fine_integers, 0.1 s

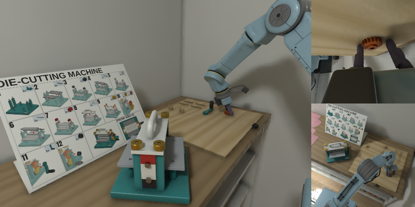R 484 -269 24, -35 -24 -91, 57 -82 0, 49. Base. Camera 228 539 336, 64 -70 -32, -75 -66 -3
48388,-26854,2351,28077,8870,-6249,4922,0,0,0

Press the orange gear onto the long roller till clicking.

48404,-26866,2375,28069,8876,-6241,4922,-1,-1,0
